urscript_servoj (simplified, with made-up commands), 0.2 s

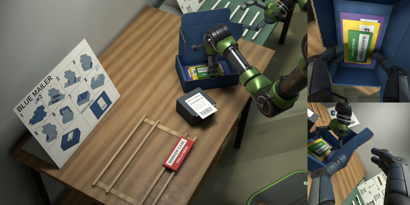R joints -2 22 80 54 -97 -40, 648 12 239, 38 92 -8, 52 -14 84, 59, tips 0 -39 145, 12 37 146, -12 38 146. L joints 0 14 88 13 -64 160, 619 199 77, 0 1 -100, 95 -32 -1, 69, tips 0 43 145, 12 -43 147, -12 -43 147. Torso joints 658. Base. Camera -458 1082 1444, 56 -32 -76, -50 -87 0
right: servoj([-0.0337, 0.3761, 1.3983, 0.9367, -1.7008, -0.6923])
right: rq_move(136)
right: set_thumb([0.000, -0.039, 0.145])
right: set_index([0.012, 0.037, 0.146])
right: set_middle([-0.012, 0.038, 0.146])
left: servoj([-0.0015, 0.2452, 1.5404, 0.2237, -1.1254, 2.7881])
left: rq_move(115)
left: set_thumb([0.000, 0.043, 0.145])
left: set_index([0.012, -0.043, 0.147])
left: set_middle([-0.012, -0.043, 0.147])
set_torso([0.658])
set_base([0.000, 0.000, 0.0000])

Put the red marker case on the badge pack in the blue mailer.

right: rq_move(135)
left: servoj([0.0570, 0.2156, 1.7191, 0.2477, -1.2865, 2.7689])
left: rq_move(101)
left: set_thumb([0.000, 0.048, 0.145])
left: set_index([0.012, -0.046, 0.147])
left: set_middle([-0.012, -0.046, 0.147])
set_base([0.000, 0.000, 0.0001])
